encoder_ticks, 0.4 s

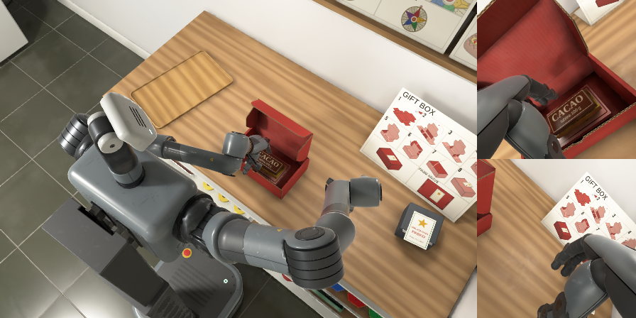R joints 3 134 -32 129 97 -20 32, 440 -442 1098, -17 0 -98, 98 -1 -17, 55, tips 17 11 124, 27 82 125, 6 83 124, -16 82 121. L joints 29 13 -65 106 2 -93 70, 448 -84 965, -10 1 -100, -99 8 10, 96, tips 16 17 120, 29 -107 123, 6 -111 123, -18 -110 119. Torso joints 790. Base. Camera -131 -463 2245, 37 30 -88, 58 -81 -3
2077,3573,1683,3517,3148,1819,2414,55,17,11,124,27,82,125,6,83,124,-16,82,121,2376,2198,1313,3255,2070,993,2841,96,16,17,120,29,-107,123,6,-111,123,-18,-110,119,790,0,0,2048

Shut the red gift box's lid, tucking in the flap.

2077,3573,1684,3516,3149,1819,2414,54,17,11,124,27,82,125,6,83,124,-16,82,121,2494,2190,1386,3282,2269,864,2839,81,16,1,123,28,-92,125,6,-97,125,-17,-96,121,790,0,0,2048
